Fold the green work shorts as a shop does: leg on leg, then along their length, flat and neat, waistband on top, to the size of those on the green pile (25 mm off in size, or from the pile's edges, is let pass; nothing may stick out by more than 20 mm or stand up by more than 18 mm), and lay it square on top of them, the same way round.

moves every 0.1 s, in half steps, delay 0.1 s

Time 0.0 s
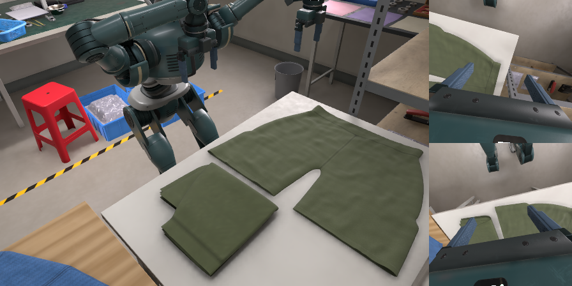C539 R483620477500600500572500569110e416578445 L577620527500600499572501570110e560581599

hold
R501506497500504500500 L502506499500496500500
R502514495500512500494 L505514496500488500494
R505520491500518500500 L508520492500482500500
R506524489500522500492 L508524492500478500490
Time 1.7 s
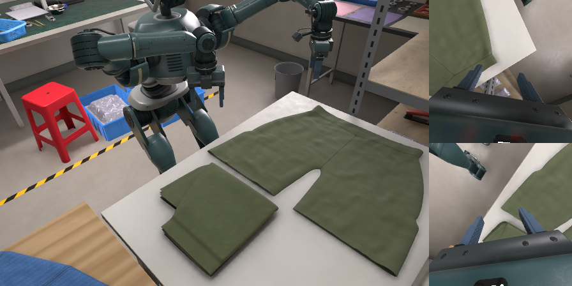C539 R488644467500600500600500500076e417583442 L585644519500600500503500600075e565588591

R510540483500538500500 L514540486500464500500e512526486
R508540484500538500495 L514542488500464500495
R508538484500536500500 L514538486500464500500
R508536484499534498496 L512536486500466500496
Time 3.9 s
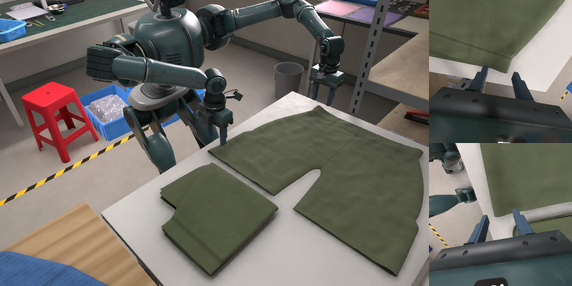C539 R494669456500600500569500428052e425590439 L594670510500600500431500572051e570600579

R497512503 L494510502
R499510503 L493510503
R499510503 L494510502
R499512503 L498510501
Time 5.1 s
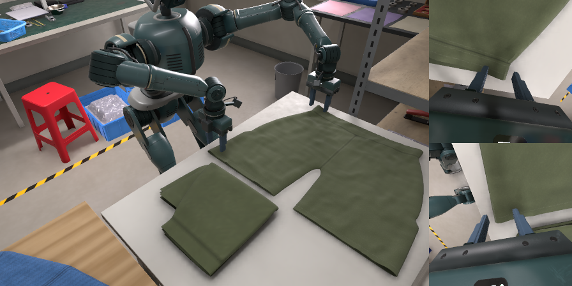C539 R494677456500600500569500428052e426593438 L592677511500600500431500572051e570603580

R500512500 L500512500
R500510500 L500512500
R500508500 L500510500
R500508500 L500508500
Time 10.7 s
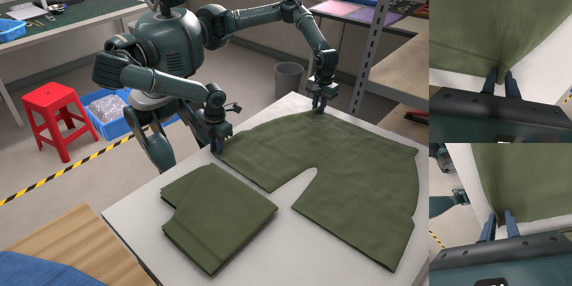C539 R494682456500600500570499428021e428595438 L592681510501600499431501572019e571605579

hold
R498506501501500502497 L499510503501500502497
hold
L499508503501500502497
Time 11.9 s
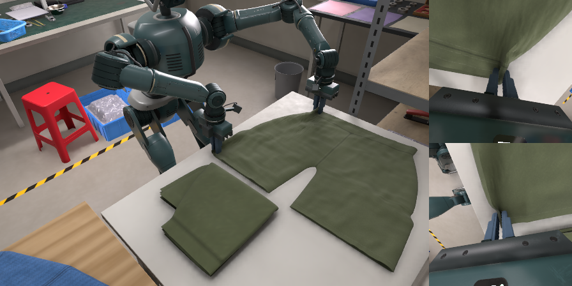C539 R494682456500600500570499428008e428595438 L592681510501600499431501572010e571605580

hold
R499508498 L499510503503500501495
L499510503501500502495
L499510503
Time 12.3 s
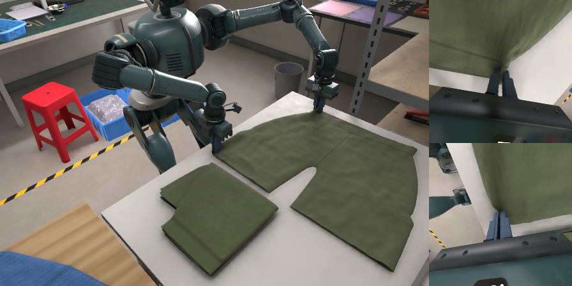C539 R494682457500600500570500428003e428595438 L592681510501600499431501572008e571605579

R499506498
L501510502
R499508498500500500500 L501508502
hold
R499506498
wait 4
R499508498
hold
R499506498 L499508503
hold
hold
hold
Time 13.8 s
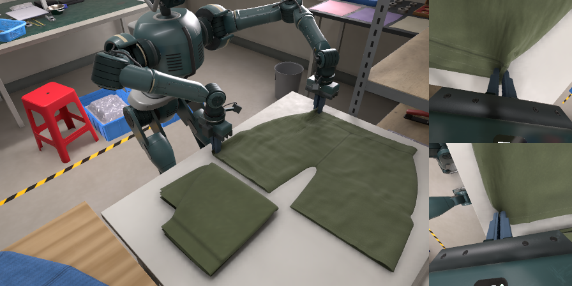C539 R494682457500600500570500428003e428595437 L592681510500600499431501572008e571605580

R499508498
hold
R499506498
hold
L501510502
hold
R499508498 L501508502
hold
hold
R499506498
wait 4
R499508498
hold
hold
R499506498
hold
hold
hold
R499508498
hold
R499506498
hold
hold
hold
R499508498
hold
hold
R499506498
hold
hold
hold
R499508498
hold
hold
hold
R493496503 L494504507503500501500
R489486509501502502500 L488500514
R486478514 L484496519503498501500
R485474517 L482492520
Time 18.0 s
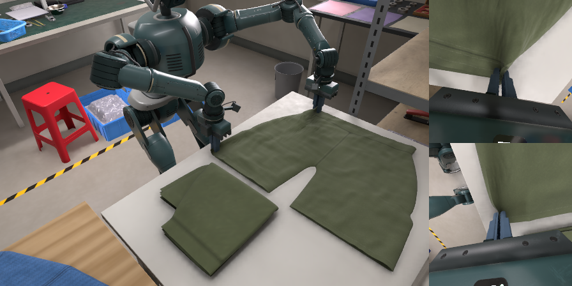C539 R492681457500600500569500428003e427594437 L591680511500600500431500572007e571605581

R483472516 L482488520
R483472516 L482486520
R483472518 L481486521
R483470518 L479488522
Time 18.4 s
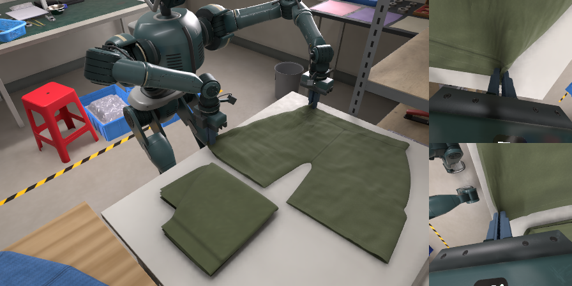C539 R489675461500600500569500428003e423591438 L588678516500600500430500572007e571603586

R482470518 L479486522e501508530
R482470518 L478486524
R482470518 L478486524
R483470518 L478484524
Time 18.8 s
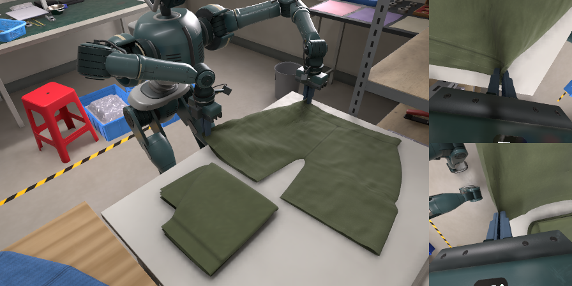C539 R485668465500600500569500428003e419588439 L583675521500600500430500572007e571604593

R483470518e485478511 L476486525
R482470518e485480511 L476486525
R482470518 L474486526
R483470518 L474486526
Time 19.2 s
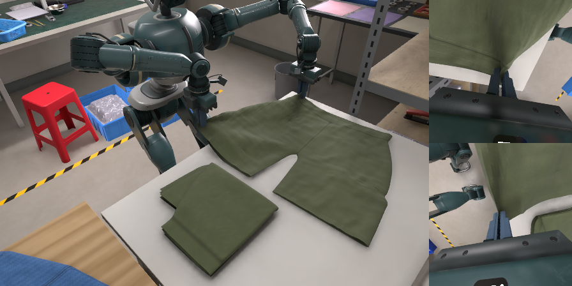C539 R482662469500600500569500428003e415584441 L578672526500600500430500572007e570603599

R483472518 L474488526
R482474518 L477488527
R482476518 L475488528
R482476518 L474488526
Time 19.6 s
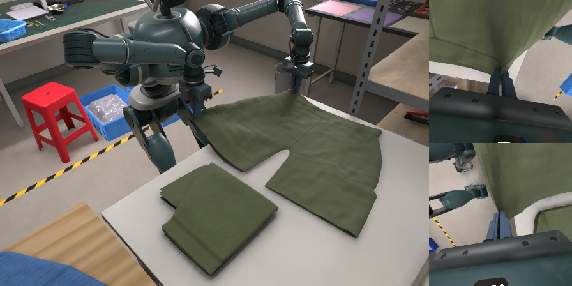C539 R478656473500600500569500428003e412582442 L572669532500600500430500572007e569603605

R482478518 L474490526
R483480518 L476490525
R483482518 L476490525
R481482521 L475492528
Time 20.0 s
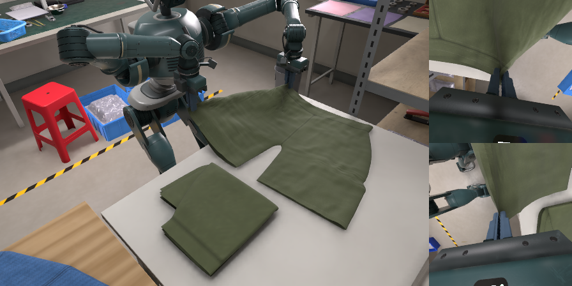C539 R474651477500600500569500428003e408580443 L567667537500600500430500572007e567604612

R480484519 L476494525
R480488519 L476494525
R482490518e489488511 L476494525
R481490521499500503500 L476494525
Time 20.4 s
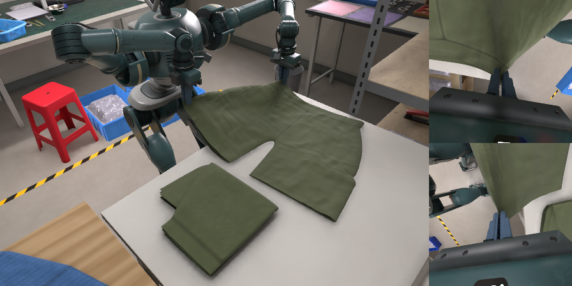C539 R470647481500600500569500428003e405579445 L561666543500600500430500572007e566606617

R481492521 L478496524
R482494518 L479498522e491502519
R482494518 L481498521
R482496518 L481496521
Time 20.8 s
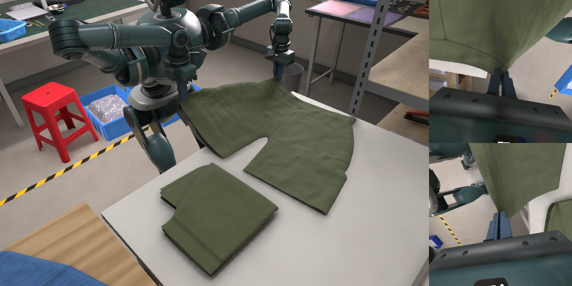C539 R466646485499600500569500428003e404576447 L557665548500600500430500572007e564608622

R483498518 L482498518
R485498515 L483500518
R485498515 L485500515
R486498514 L486500514
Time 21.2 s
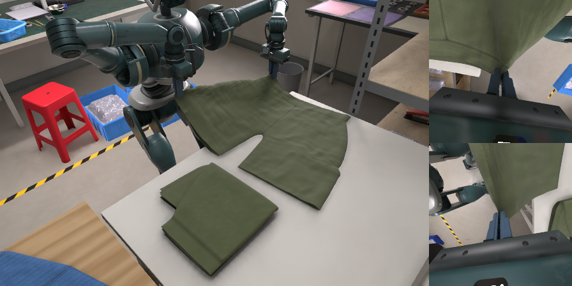C539 R462645489499600500569500428003e402576447 L553665552500600500430500572007e562610626

hold
hold
R500500500 L500498500
hold
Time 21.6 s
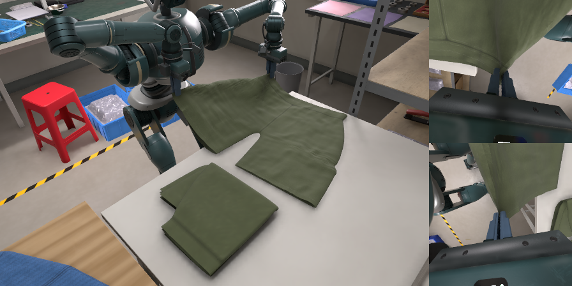C539 R461645491499600500569500428003e401575448 L551665554500600500430500572007e561611628

hold
hold
R500490500501498497500
R500480500 L500500500500502500500
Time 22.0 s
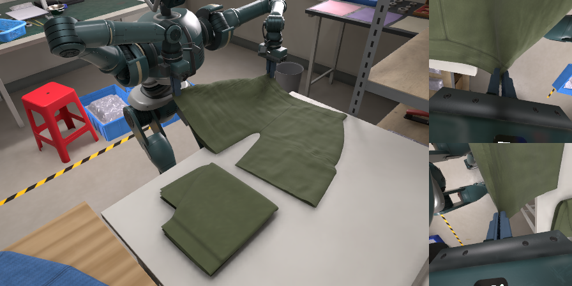C539 R461645491499600500569500428003e401575448 L551664554500600500430499572007e561611628

R498474501 L500498500
R498474501
R500474500e490490508 L502496499
R500474500 L502496499
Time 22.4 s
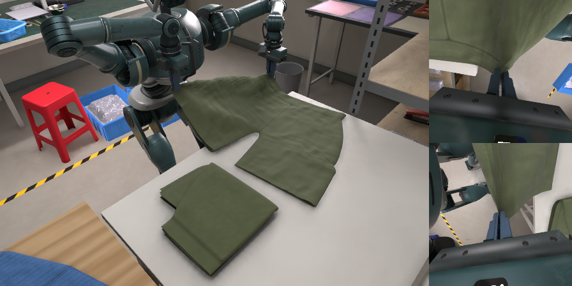C539 R460639491500600500570500428003e399575448 L551664554500600500431499572007e561611628

R500472500 L502494499
R500472500 L502494499
R499474498 L502492499
R499476498 L502490499
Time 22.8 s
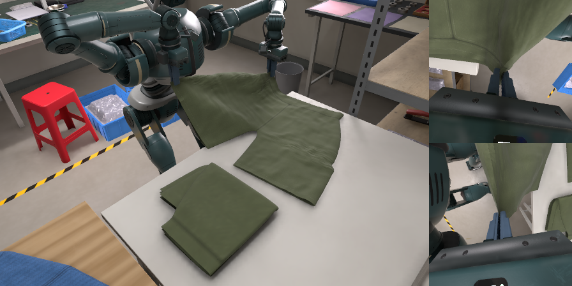C539 R461634491500600500570500428003e397574450 L551663553500600500431500572006e561611628

R501478497 L501490497
R505478496501500502500 L505488496
R512480486 L508484492
R519482479 L512480488503500501500
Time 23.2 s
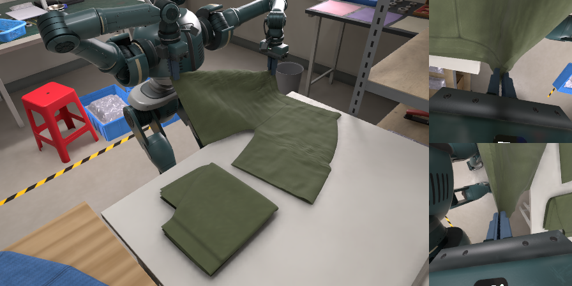C539 R461629490500600501570501428003e397573450 L552660553500600500431500572006e562610627

R527484471e511498500 L515478483
R534484467501500502500e515496500 L520476481
R537484463e520498496 L522474480
R536486461e521500493 L521474478501500502500
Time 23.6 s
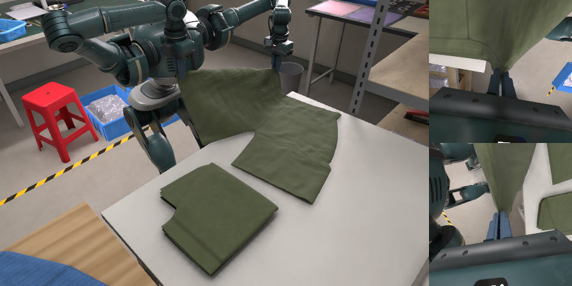C539 R467625484499600501570502428003e400573450 L556655549499600501431498572006e563606623

R536486461500500500500e522500495 L521476476
R537484463503500501500e524500496 L522476476
R539482462 L524476475502500499500
R540482460 L528476473503500501500
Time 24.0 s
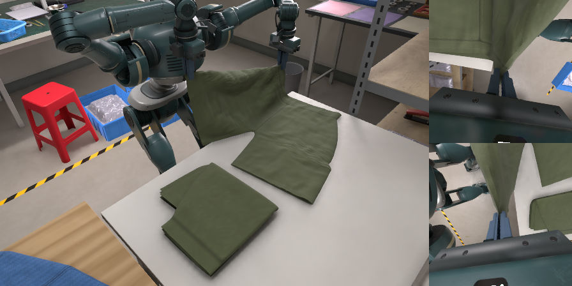C539 R475622475498600503570503428003e405573449 L560650544498600502431497572006e564602618

R543482456500500500500 L529478471
R543484456501500502500 L529480471e503476466
R543486456501500502500 L529482471501500502500
R542490455501500502500 L529484471
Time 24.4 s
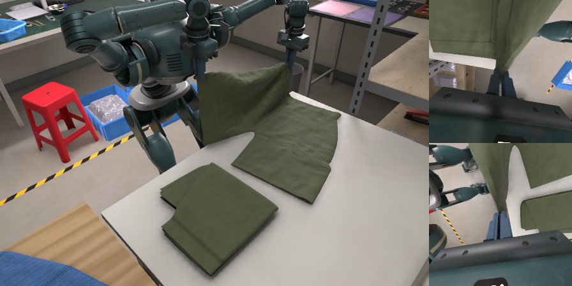C539 R484618466497600503570504428003e412573448 L566645538497600503431496572006e565597611

R541494457e536500503 L527492471503500501500
R540496460501500502500e534500503 L525496472503500501500
R539498462e535504501 L524500475
R537502463503500501500e535508501 L523500477501500502500
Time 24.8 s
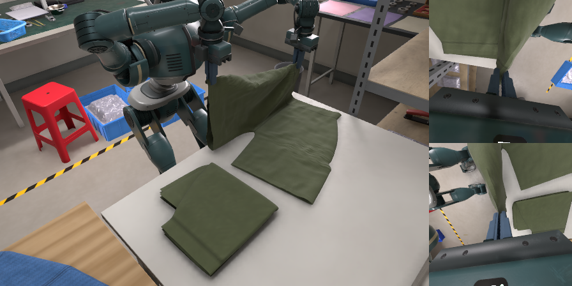C539 R493617457496600505570506428003e420574448 L572643531496600504431494572007e566594604

R535502464 L523500477503500501500
R533502465 L521502478
R534502467501500502500 L521502478
R532504467 L519502479501500502500
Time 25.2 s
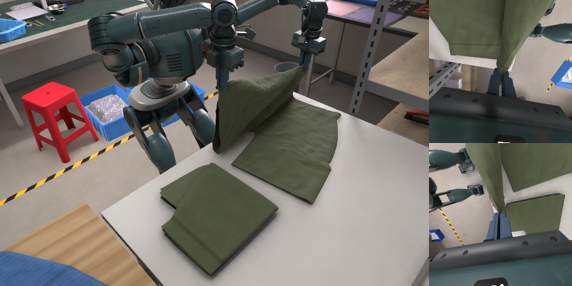C539 R500617449495600506570508429003e428576448 L577644527495600506431492572007e567594598

R528504469501500502500 L518502482
R527504471 L517502482503500501500
R526506474 L515502485
R524506475501500502500 L515502485
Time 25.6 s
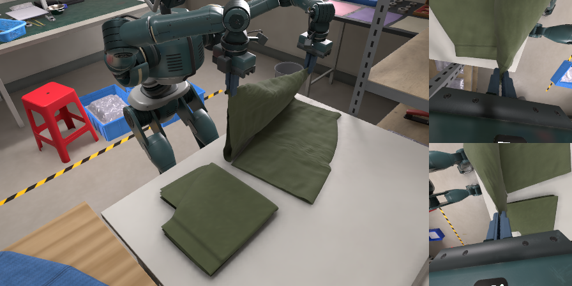C539 R507618443494600507569509429003e436578449 L581644523494600507431491572007e567594592

R521506478 L514502486501500502500
R518506482 L512502488
L506502493
R503500497
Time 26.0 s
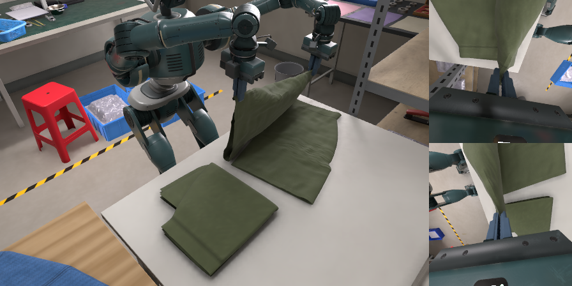C539 R511620439493599508569510429003e442581450 L583645520493599508431490572007e568594588

hold
R500500500
hold
hold
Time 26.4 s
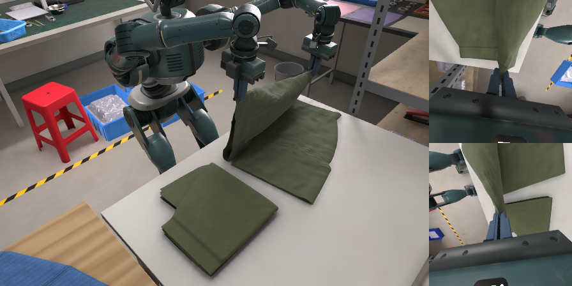C539 R511620439493599507569510429003e443581450 L583645520493599507431490572007e568594588

hold
R499500503 L499500503 B501500500
R495500504 L498500505 B503500500
R494498507 L496500506 B504499500
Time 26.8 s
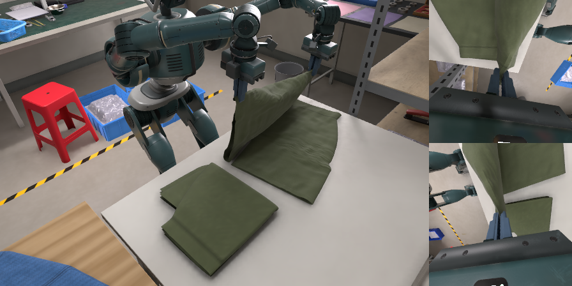C539 R511620439493599507569510429003e443581450 L583645520493599507431490572007e568594588

R495498509 L493500509e497490508 B505499500
R492500512502500499500 L492498512e498492510 B506499500
R490500513 L491498515 B508499500
R490500513 L491500515 B509499500
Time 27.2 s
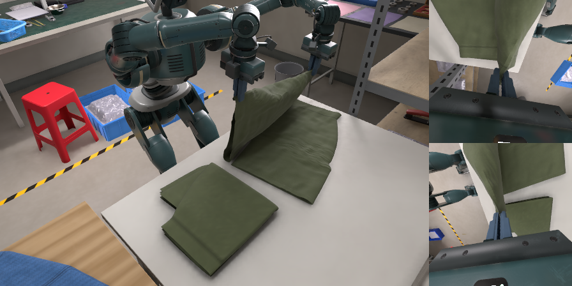C539 R511620439493599508569510429003e442580448 L583645520493599507431490572007e569593588

R489498515 L487500516 B510499500
R487498521 L486500519 B510498500
R485500521 L485500521 B511498500
R483500522e481488501 L485500521 B512498500
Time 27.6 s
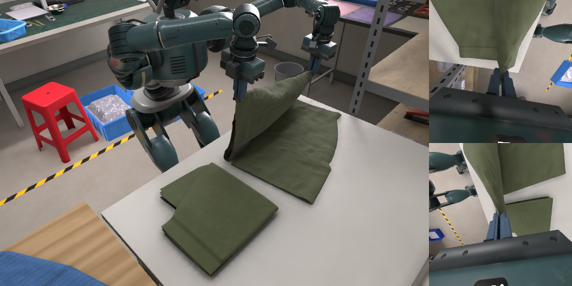C539 R511620439493599508569510429003e441579444 L583645520493599507431490572007e571593589

R483500522 L484500524 B514498500
R482500525 L482500525 B514498499
R480500525 L482498525 B515498499
R481498527 L481498527 B515498500
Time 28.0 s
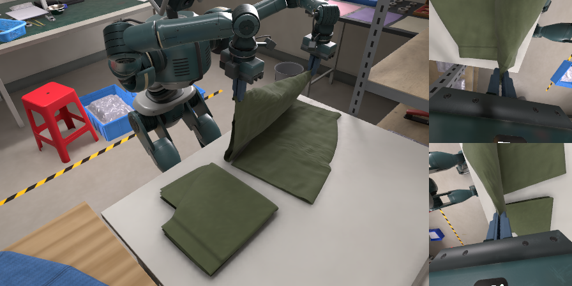C539 R510620439493599508569510429003e440577439 L583645520493599507431490572007e574594590

R481498527 L481500527 B516497500
R481500527 L481500527 B516497500
R479500528 L479498528 B517497500
R479500528 L480500530 B517498500
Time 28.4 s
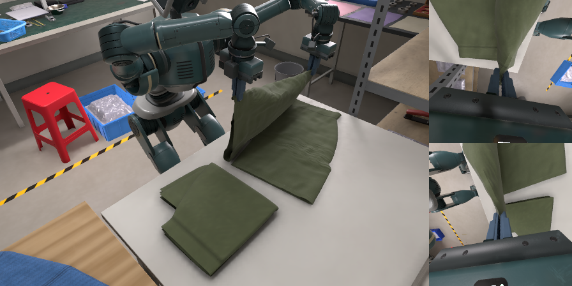C539 R510620439494600508569510429003e439576433 L583645520493599507431490572007e577596591

R478498531 L480500530 B517498500
R477500529 L479500528e492504527 B517498500
R479500528e483488505 L477498529 B517497500
R479500528 L480500530 B517497499
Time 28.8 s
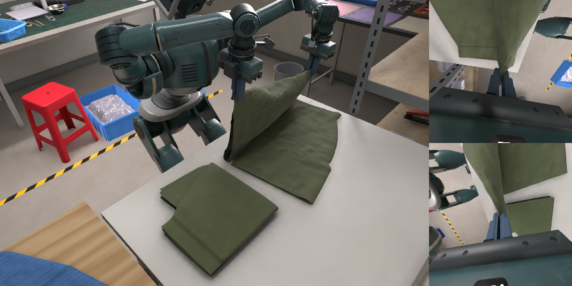C539 R510620440493599508569510429003e439575427 L582645521493600507431490572007e580598591

R480498530 L482500529 B516497499
R479500528 L479500528 B516498500
R481498527 L480498525 B516498500
R483498527 L483498527 B515498500
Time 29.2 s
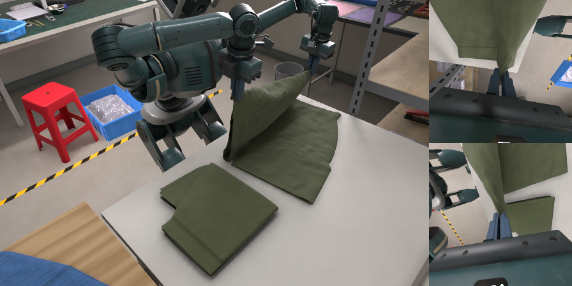C539 R509620440494600508569510428003e439573421 L582645521493600507431490572007e583601591

R482500525 L482500525 B514498500
R481500523 L482500525 B514498500
R483500522 L484500524 B514498500
R485500521 L485500521 B513498500
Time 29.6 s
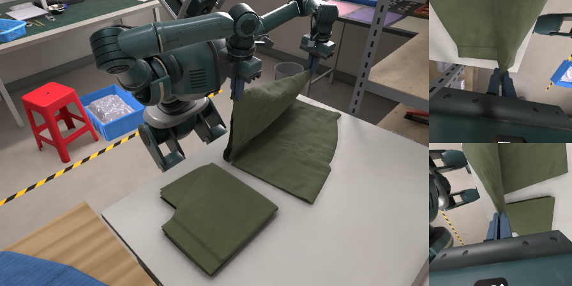C539 R509620440494600508569510428003e440572416 L582645521493599507431490572007e585604591

R487500521 L486498519 B511498500
R488498518 L486498519 B510498500
R487498516 L487500516 B509498500
R488500514e492492508 L491500515 B509499500
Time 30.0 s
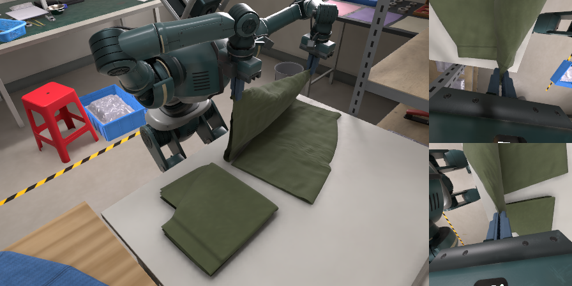C539 R509620440494599508569510428003e441572413 L582645521493599507431490572007e587607590

R492500512 L492500512 B507499500
R494500511501500502500 L494500511 B506499500
R492500508 L495500509 B505499500
R493500505 L496500506 B504500500
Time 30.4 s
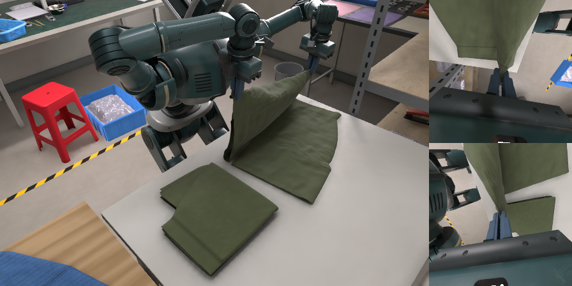C539 R509620440493599508569511428003e442571411 L582645521493599507431490572007e588609590

L497500503
R499498503
hold
hold
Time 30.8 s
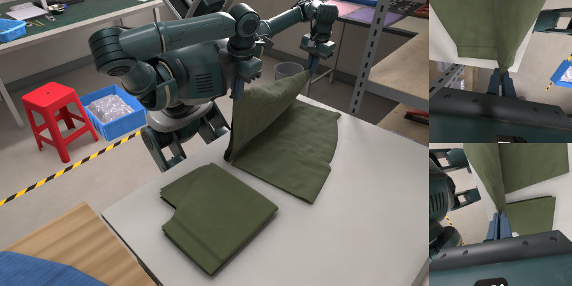C539 R509620440493599508569511428003e442571410 L582645521493599507431490572007e588609590

L500500500
hold
hold
hold
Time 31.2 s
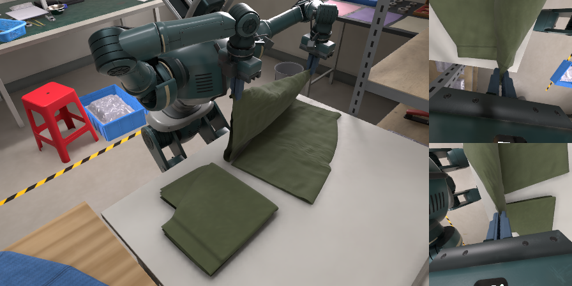C539 R509620440493599508569511428003e442571410 L582645521493599507431490572007e588609590

R507504495 L504502498
R513508490 L508504494
R518510486503498501500 L510504492503498501500
R522512485 L510504492
